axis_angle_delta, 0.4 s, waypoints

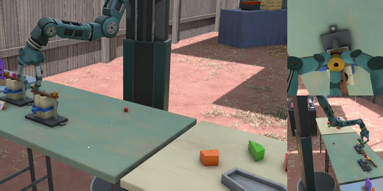R 465 -285 135, 0 0 -100, -54 84 0, 21, tips 0 -17 152, 17 10 152, -17 10 152. Base. Camera 1579 560 555, -90 -30 -32, -33 95 2

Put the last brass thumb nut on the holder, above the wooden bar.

position: 0.0 0.1 -0.2; rotation: 0.02 -0.01 -1.00 27.1; gripper: 0.6; thumb: -0.1 1.0 -0.5; index: -1.2 -0.4 -0.5; middle: 1.3 -1.0 -0.7
base: 0.0 0.0 0.0
